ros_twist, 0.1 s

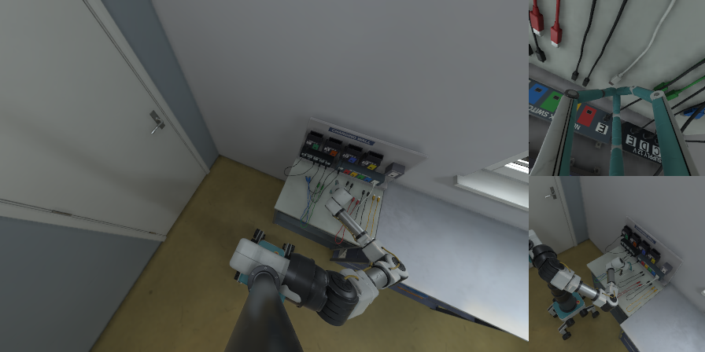R 642 -243 810, 57 -4 -82, 7 100 0, 0, tips 0 -7 198, 5 2 198, -5 2 199. Base. Camera 36 17 1943, 38 18 -91, 41 -91 0

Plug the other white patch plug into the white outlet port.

twist: {linear: {x: 0.000, y: 0.000, z: 0.000}, angular: {x: 0.00, y: 0.00, z: 0.00}}
gripper: {position: 0.004}
thumb: {thumb_x: 0.000, thumb_y: 0.000, thumb_z: 0.000}
index: {index_x: 0.000, index_y: 0.000, index_z: 0.000}
middle: {middle_x: 0.000, middle_y: 0.000, middle_z: 0.000}
cmd_vel: {linear: {x: 0.000, y: 0.000}, angular: {z: 0.00}}
